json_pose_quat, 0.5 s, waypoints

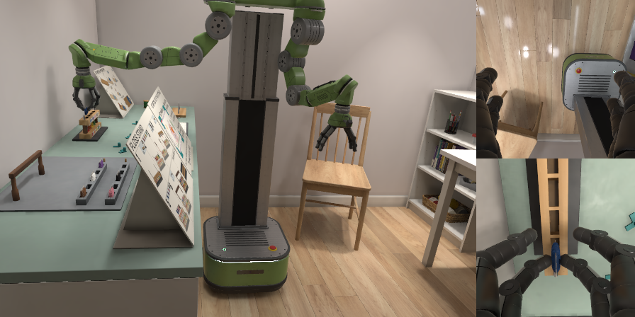R 4 -787 147, -12 0 -99, -2 100 0, 40, tips 18 -28 147, 18 28 147, -18 12 148, -18 -12 148. L 351 293 82, 0 0 -100, 0 -100 0, 126, tips 18 74 147, 18 -74 147, -18 -74 147, -18 74 147. Base. Camera 1704 -319 502, -93 14 -33, 13 99 6
{"right": {"position": [0.004, -0.787, 0.147], "rotation": [0.059, 0.008, -0.998, 0.000], "gripper": 0.040, "thumb": [0.018, -0.028, 0.147], "index": [0.018, 0.028, 0.147], "middle": [-0.018, 0.012, 0.148], "ring": [-0.018, -0.012, 0.148]}, "left": {"position": [0.351, 0.293, 0.082], "rotation": [0.001, -1.000, 0.000, 0.000], "gripper": 0.126, "thumb": [0.018, 0.074, 0.147], "index": [0.018, -0.074, 0.147], "middle": [-0.018, -0.074, 0.147], "ring": [-0.018, 0.074, 0.147]}, "base": [0.000, 0.000, 0.000]}

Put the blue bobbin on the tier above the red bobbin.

{"right": {"position": [0.004, -0.787, 0.145], "middle": [-0.018, -0.001, 0.143], "ring": [-0.018, 0.001, 0.143]}, "left": {"position": [0.351, 0.294, 0.079]}}
